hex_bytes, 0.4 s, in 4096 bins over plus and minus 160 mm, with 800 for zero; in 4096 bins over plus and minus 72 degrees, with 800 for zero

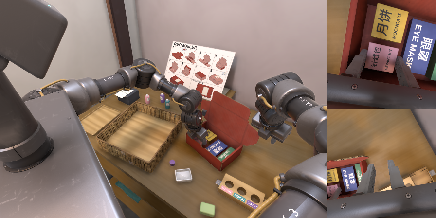R 373 520 458, 34 90 25, 60 0 -80, 26. L 154 705 626, 28 94 21, 60 0 -80, 56. Base. Camera 751, -3 62 78, 100 5 0

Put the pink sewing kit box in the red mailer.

800800800800800800C327AF8078D77FF7FD80681A800800800
